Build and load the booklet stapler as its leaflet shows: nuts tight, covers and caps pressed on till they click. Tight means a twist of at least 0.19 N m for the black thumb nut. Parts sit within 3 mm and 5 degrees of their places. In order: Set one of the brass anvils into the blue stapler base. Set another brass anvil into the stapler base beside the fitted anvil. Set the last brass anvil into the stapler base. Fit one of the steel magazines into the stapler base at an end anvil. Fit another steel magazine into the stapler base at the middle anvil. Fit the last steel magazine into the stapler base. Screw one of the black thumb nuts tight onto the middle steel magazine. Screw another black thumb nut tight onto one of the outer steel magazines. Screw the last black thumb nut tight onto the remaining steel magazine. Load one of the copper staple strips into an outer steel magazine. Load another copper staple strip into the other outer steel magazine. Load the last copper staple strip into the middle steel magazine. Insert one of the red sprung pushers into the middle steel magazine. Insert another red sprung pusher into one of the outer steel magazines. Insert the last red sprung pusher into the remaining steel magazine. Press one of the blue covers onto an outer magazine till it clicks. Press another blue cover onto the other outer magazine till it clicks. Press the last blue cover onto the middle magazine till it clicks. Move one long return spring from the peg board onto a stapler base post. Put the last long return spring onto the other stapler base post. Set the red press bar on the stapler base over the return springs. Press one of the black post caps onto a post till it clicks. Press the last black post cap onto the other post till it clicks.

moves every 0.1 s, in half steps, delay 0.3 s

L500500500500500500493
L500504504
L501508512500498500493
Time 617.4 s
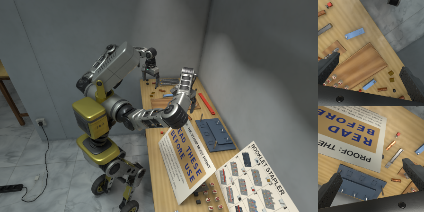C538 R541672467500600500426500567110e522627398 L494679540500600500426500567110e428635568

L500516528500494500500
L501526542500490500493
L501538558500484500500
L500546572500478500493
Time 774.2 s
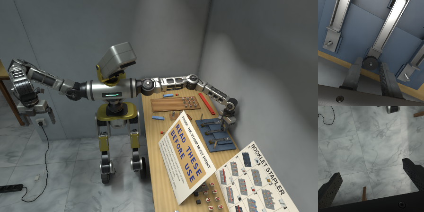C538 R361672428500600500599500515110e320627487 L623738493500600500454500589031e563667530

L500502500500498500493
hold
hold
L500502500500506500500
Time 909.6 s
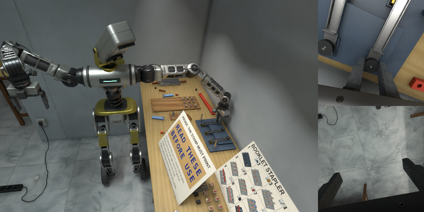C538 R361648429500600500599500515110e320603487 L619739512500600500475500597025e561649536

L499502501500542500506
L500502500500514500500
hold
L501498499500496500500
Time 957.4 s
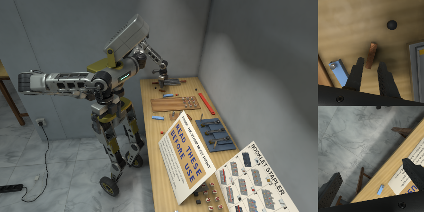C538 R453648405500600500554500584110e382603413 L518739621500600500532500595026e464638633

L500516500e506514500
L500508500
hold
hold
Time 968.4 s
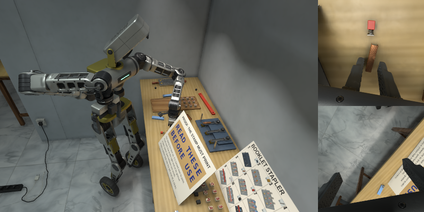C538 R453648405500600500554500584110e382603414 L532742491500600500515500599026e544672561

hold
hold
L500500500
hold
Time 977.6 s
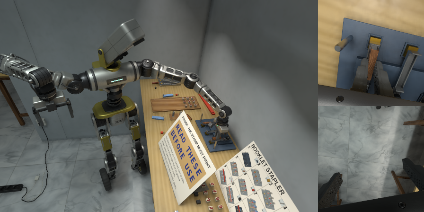C538 R396648409500600500588500548110e338603451 L605736469499600499482501598012e560660521

L496512497
L492504497
L492500497
hold
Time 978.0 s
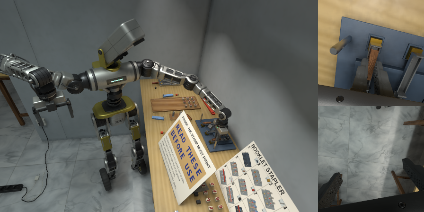C538 R396648409500600500588500548110e338603451 L605739469500600499482501598012e559662520

hold
L497500499500500500510
hold
hold
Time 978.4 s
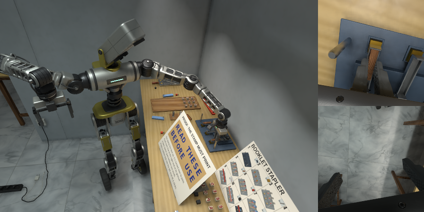C538 R396648409500600500588500548110e338603451 L605740469500600499482501598012e559662521

hold
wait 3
L500490500
L500480500
L498474501
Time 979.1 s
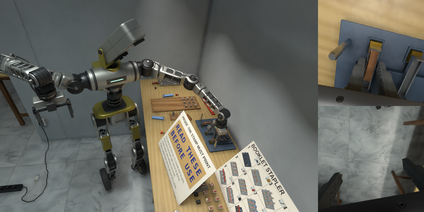C538 R396648409500600500588500548110e338603451 L604740469500600499482501598022e559662521

L496474505
L484482517501504502500
L471492531501512502515
L454498547500522500500
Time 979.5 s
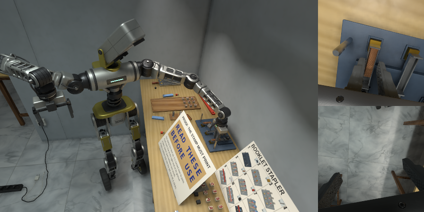C538 R396648409500600500588500548110e338603451 L604736469500600499482501598022e560660523

L443500559500534500500
L432500569500546500500
L428500574500554500500
L428500578501562502500
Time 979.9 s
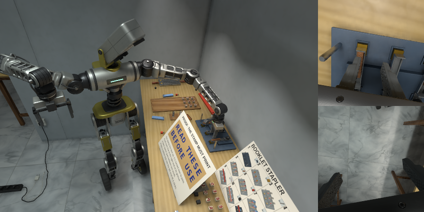C538 R396648409500600500588500548110e338603451 L598734475500600500491500600037e561657534

L429502580501566502500
L435502584501566502500
L444500583501562502500
L456500580500554500500
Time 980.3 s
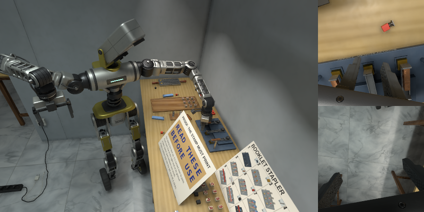C538 R396648409500600500588500548110e338603451 L583733491500600500531500595037e559652555

L469502575500548500500e466474561
L484502572501540502500e467480553
L492500572501534502500
L500502568500528500500
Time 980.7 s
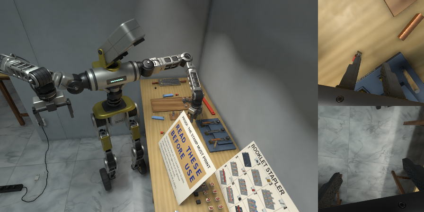C538 R396648409500600500588500548110e338603451 L570733510501600500571500571037e553646572

L501506563500524500500
L501508545501516502500
L501510527
L502506512
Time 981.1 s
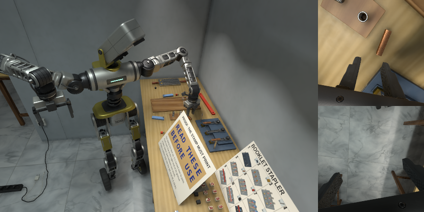C538 R396648409500600500588500548110e338603451 L568734525500600500587500549037e545641582

L502502504500500500500
L500500500
hold
L500502500500500500493
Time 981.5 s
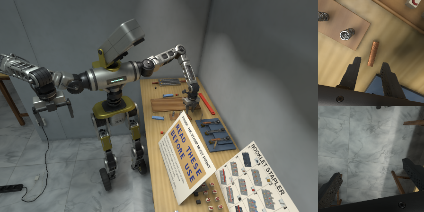C538 R396648409500600500588500548110e338603451 L568735532500600500590500543037e542639585

L501506502
L501514502500500500496
L501528502
L503540501
L503540501
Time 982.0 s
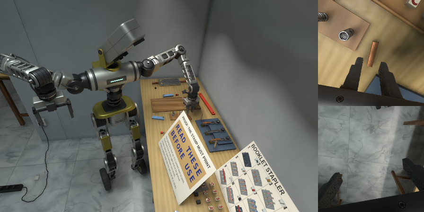C538 R396648409500600500588500548110e337603451 L568736532500600500591501542030e543639585

L501532502
L501524502
L500516500
L500508500
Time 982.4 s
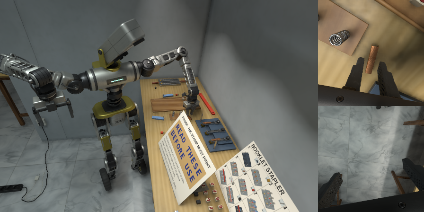C538 R396648409500600500588500548110e337603451 L569744533499600500591501542026e546641581

hold
hold
L500500500502500499493
hold
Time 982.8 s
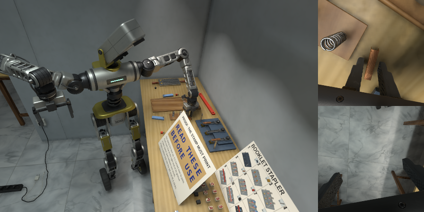C538 R396648409500600500588500548110e338603451 L569747533500600500591501542026e547642580

L500500500500500500500
L500500500500500500493
hold
L500500500500500500496
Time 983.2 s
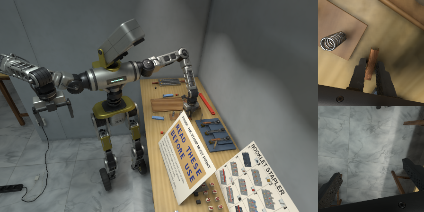C538 R396648409500600500588500548110e338603451 L569747533500600500591500543019e547642579

hold
L500500500500500500496
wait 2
L500492500
L500480500
L501462497500494500500
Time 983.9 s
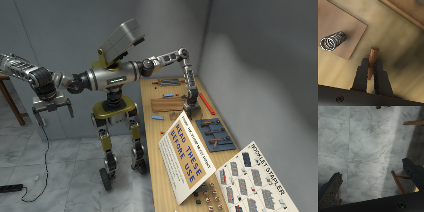C538 R396648409500600500588500548110e338603451 L569747533500600500590500543012e547642579

L503448496500488500500e479492525
L506442490500482500500
L510442485498476501500
L517450480500474500500
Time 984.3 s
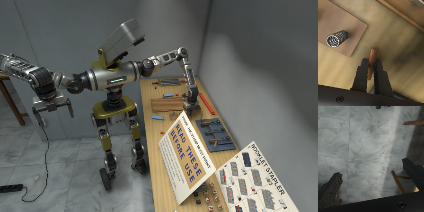C538 R396648409500600500588500548110e338603451 L569743533500600500590500544012e546640582

L520456474500472500500
L524462467500468500500
L528468463500466500500
L531476456500464500500
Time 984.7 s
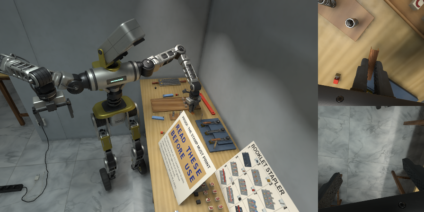C538 R396648409500600500588500548110e338603451 L571730530500600500581500558012e542639585

L536482452500462500500
L540488447500458500500
L544492441500452500500
L549498434500448500500
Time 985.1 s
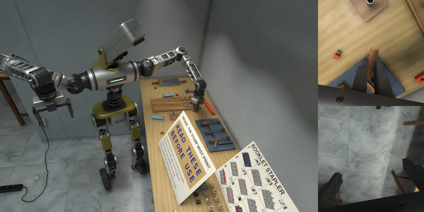C538 R396648409500600500588500548110e337603451 L577723521500600500563500577012e546641581

L551504430500446500500
L551510433499450498500
L546514437501456497500
L540520447501464497500
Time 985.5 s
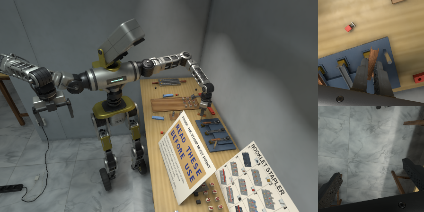C538 R396648409500600500588500548110e337603451 L587721508499600500532500595012e554646569

L533526456499470498500
L525534466500476500500
L519540476500482500500e505512459
L511534487499488498500
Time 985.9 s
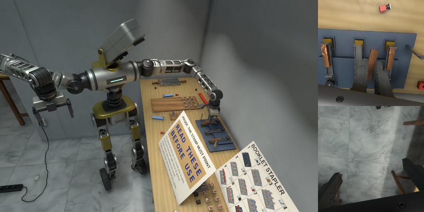C538 R396648409500600500588500548110e337603451 L597724495500600501498499600012e560652553

L505522493
L500514500
hold
hold
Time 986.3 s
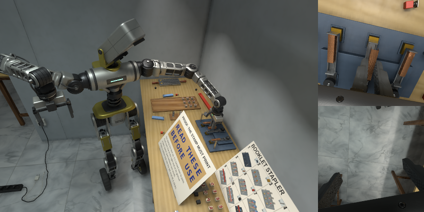C538 R396648409500600500588500548110e337603451 L601732489500600500483500599012e561655545

hold
L503508501
L504518500500498500500
L504518498
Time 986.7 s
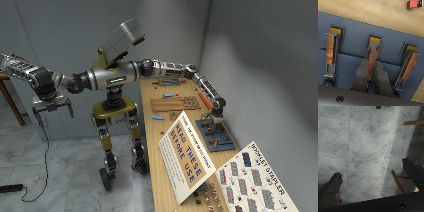C538 R396648409500600500588500548110e337603451 L601734489500600500483500599012e561656544

L502514499
L500516500
L498518501
L496512500
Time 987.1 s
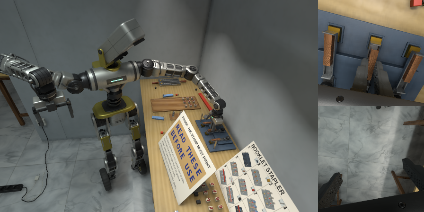C538 R396648409500600500588500548110e337603451 L602737489500600500482500598012e561657543

L493502499
L493500499
L497500499
hold
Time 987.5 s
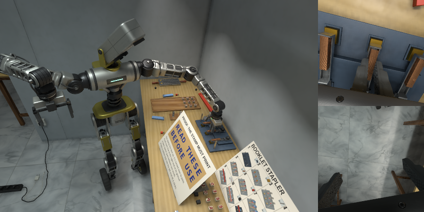C538 R396648409500600500588500548110e337603451 L601740489500600500482500598012e561658542

hold
L497500499501500502510
hold
hold
hold
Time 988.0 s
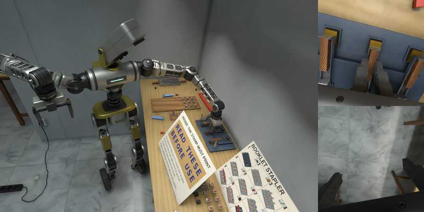C538 R396648409500600500588500548110e337603451 L601740489500600500482500598012e561658542

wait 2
L502490499
L500480500
L498474501
L494474501
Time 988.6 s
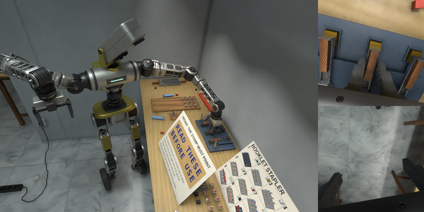C538 R396648409500600500588500548110e337603451 L601740489500600500482499598022e561658542

L477482503
L457492509500500500515
L435498514500502500500
L416498517500504500500
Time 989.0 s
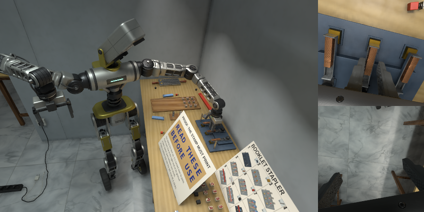C538 R396648409500600500588500548110e337603451 L600735489500600500482500598022e561656544

L399500519500504500500
L387500521501506502500
L381500522499506503500
L380500520498506501500
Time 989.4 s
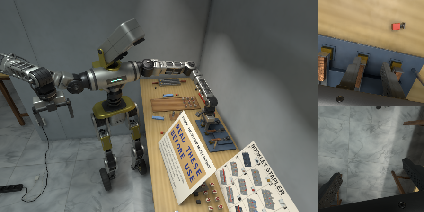C538 R396648409500600500588500548110e337603451 L587733491500600500483500599037e560653553

L381500515500506500500
L385500509501506502500
L390502501501506502500
L395502494501506502500
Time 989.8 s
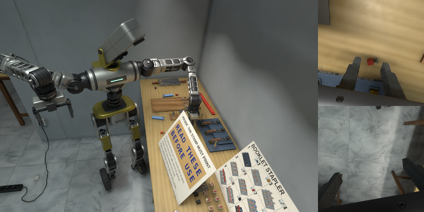C538 R396648409500600500588500548110e337603451 L561733496500600500488500599037e557650563

L404500485501506502500
L413500476e516528444
L424502472500502500500e515526434
L438504476500502500500
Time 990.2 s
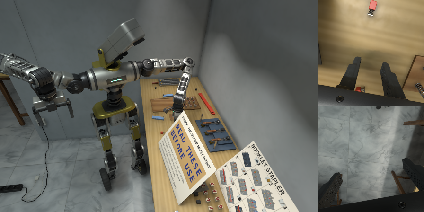C538 R396648409500600500588500548110e337603451 L537733497500600500492500600037e558652560

L456508485
L475510491
L488506495
hold
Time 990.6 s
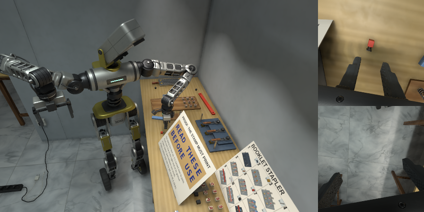C538 R396648409500600500588500548110e338603451 L520734491500600500494500600037e560658547

hold
hold
L503508501500502500493
L503516501
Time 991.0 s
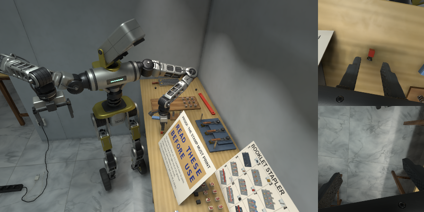C538 R396648409500600500588500548110e338603451 L516735490500600500495500600037e560661543

L503530501500502500496
L502540499498504501500
L500540500
L500534500500502500500
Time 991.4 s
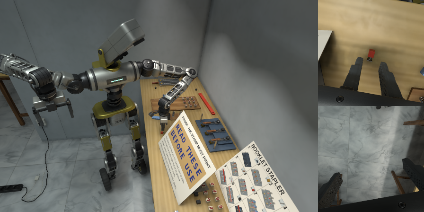C538 R396648409500600500588500548110e337603451 L516738490500600500495500600026e560661543

L500526500
L500518500
hold
L500502500
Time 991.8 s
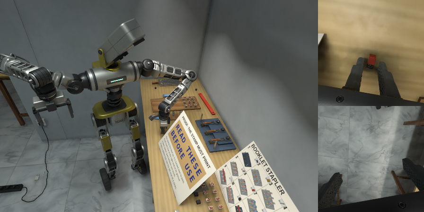C538 R396648409500600500588500548110e337603451 L517746490500600500498500600026e560664542

hold
hold
L500500500500500500493
hold
L500500500500500500493
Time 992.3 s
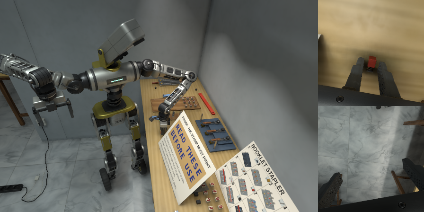C538 R396648409500600500588500548110e337603451 L517748490500600500498500600026e559665542

hold
L500500500500500500496
hold
L500500500500500500496
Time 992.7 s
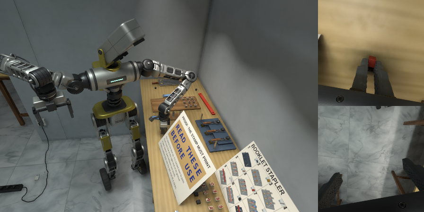C538 R396648409500600500588500548110e337603451 L517748490500600500498500600013e559665542

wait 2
L500488500
L501476502
L509460509
L518448518
L529448530
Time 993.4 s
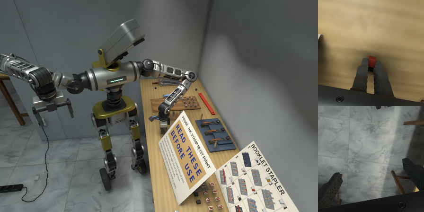C538 R396648409500600500588500548110e338603451 L517747490500600500498500600012e559665542

L543454539
L552466534
L555478523
L567486512
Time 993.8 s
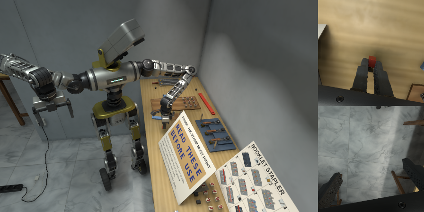C538 R396648409500600500588500548110e338603451 L520736494500600500498500600012e560658550

L581490505500498500500
L597496499500494500500
L611500492499492498500
L620502487500490500500
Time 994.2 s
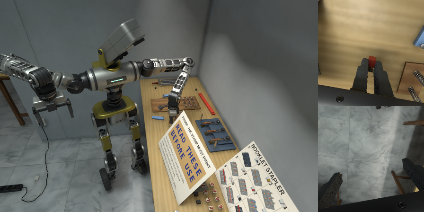C538 R396648409500600500588500548110e337603451 L533731499500600500498500600012e557650563

L622504483500490500500
L624504482501490497500
L626502481501490497500
L624498482500492500500
